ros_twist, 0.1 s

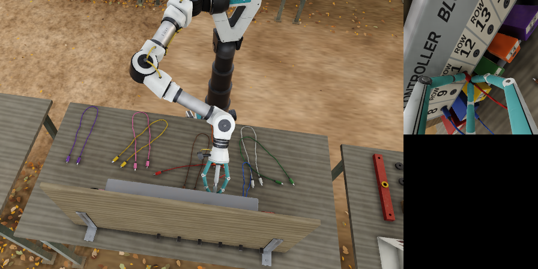R 766 -263 240, 66 -24 -72, -67 24 -70, 12, tips 0 -20 200, 7 4 197, -8 4 197. Base. Camera 1186 -473 1426, -50 16 -85, 23 97 5

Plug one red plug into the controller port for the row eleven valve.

twist: {linear: {x: -0.006, y: 0.003, z: 0.003}, angular: {x: 0.00, y: 0.00, z: 0.00}}
gripper: {position: 0.014}
thumb: {thumb_x: 0.000, thumb_y: 0.000, thumb_z: 0.000}
index: {index_x: 0.000, index_y: 0.000, index_z: 0.000}
middle: {middle_x: 0.000, middle_y: 0.000, middle_z: 0.000}
cmd_vel: {linear: {x: 0.000, y: 0.000}, angular: {z: 0.00}}
